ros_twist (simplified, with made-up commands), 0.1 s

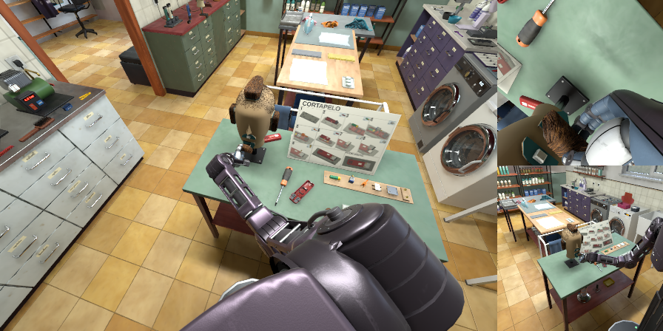R 547 -309 1089, 63 -78 0, 0 0 -100, 16, tips 12 25 104, 20 54 105, 6 53 105, -9 36 47, -18 35 43. Base. Head -35 53. Camera 112 -44 1651, 50 -34 -80, -57 -82 0

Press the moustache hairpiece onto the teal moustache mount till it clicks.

twist: {linear: {x: 0.012, y: -0.010, z: 0.003}, angular: {x: 0.01, y: 0.00, z: 0.04}}
gripper: {position: 0.001}
thumb: {thumb_x: 0.000, thumb_y: 0.000, thumb_z: 0.000}
index: {index_x: 0.000, index_y: 0.000, index_z: 0.000}
middle: {middle_x: 0.000, middle_y: 0.000, middle_z: 0.000}
ring: {ring_x: 0.000, ring_y: 0.000, ring_z: 0.000}
little: {little_x: 0.000, little_y: 0.000, little_z: 0.000}
cmd_vel: {linear: {x: 0.000, y: 0.000}, angular: {z: 0.00}}
head: {pan: 0.00, tilt: 0.00}
